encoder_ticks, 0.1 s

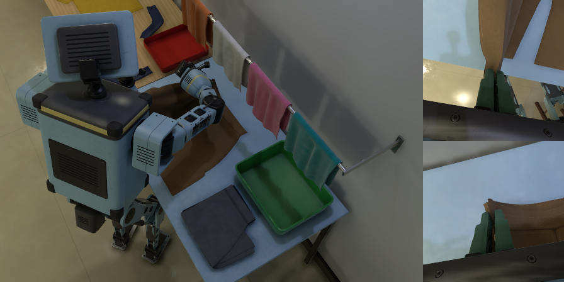R joints 86 18 -85 72 30 -83 95, 651 -179 105, 52 -38 -77, -58 -81 1, 6. L joints 95 26 -81 127 81 -99 64, 323 64 209, -1 -1 -100, -59 -81 1, 2. Torso joints 465. Base. Camera -643 -765 1730, 50 22 -84, 40 -92 -1
3030,2257,1081,2866,2388,1098,3132,6,3125,2340,1121,3496,2973,921,2775,2,465,0,0,2048

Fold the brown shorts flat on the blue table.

3032,2260,1081,2872,2388,1094,3132,7,3140,2334,1113,3497,2985,931,2786,0,464,0,0,2048
